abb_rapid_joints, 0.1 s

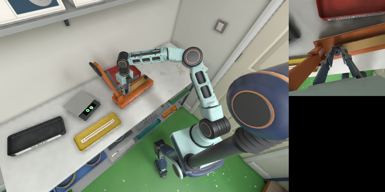R joints -2 54 63 81 -49 74 -140, 486 350 109, 1 1 -100, 47 -88 0, 29. Torso joints 328. Base. Camera -80 452 873, 52 -23 -82, -32 -95 6
MoveAbsJ [-1.9,54.0,62.9,80.7,-48.9,73.8,-140.5], vmax, fine, tool0;
g_MoveTo 28.9;
Set_torso [327.9];
Set_base [0.0,0.0,0.0];

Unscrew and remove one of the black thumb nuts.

MoveAbsJ [-1.9,54.1,63.0,80.7,-48.9,73.9,-141.4], vmax, fine, tool0;
g_MoveTo 25.2;
Set_base [-0.1,0.0,0.0];
